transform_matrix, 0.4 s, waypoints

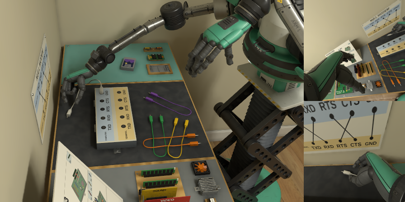R 737 -231 862, 31 61 -73, 89 -46 0, 14, tips 14 27 124, 15 68 125, 7 43 74, -10 40 66, -21 39 59. L 429 169 1215, 0 0 -100, -100 0 0, 96, tips 15 12 123, 21 -106 124, 4 -106 125, -13 -107 122, -28 -104 102. Base. Camera 842 734 1629, -33 -71 -63, -93 37 7
right matrix: 0.331 0.890 0.315 0.737 0.649 -0.457 0.608 -0.231 0.685 0.003 -0.729 0.862; gripper: 0.014; thumb: 0.014 0.027 0.124; index: 0.015 0.068 0.125; middle: 0.007 0.043 0.074; ring: -0.010 0.040 0.066; little: -0.021 0.039 0.059
left matrix: -0.001 -1.000 -0.001 0.429 -1.000 0.001 -0.002 0.169 0.002 0.001 -1.000 1.215; gripper: 0.096; thumb: 0.015 0.012 0.123; index: 0.021 -0.106 0.124; middle: 0.004 -0.106 0.125; ring: -0.013 -0.107 0.122; little: -0.028 -0.104 0.102
base: 0.000 0.000 0.000

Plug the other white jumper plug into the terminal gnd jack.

right matrix: 0.330 0.894 0.305 0.750 0.659 -0.449 0.603 -0.210 0.676 0.002 -0.737 0.837; index: 0.015 0.067 0.125
left matrix: -0.001 -1.000 0.000 0.429 -1.000 0.001 -0.002 0.169 0.002 0.000 -1.000 1.215
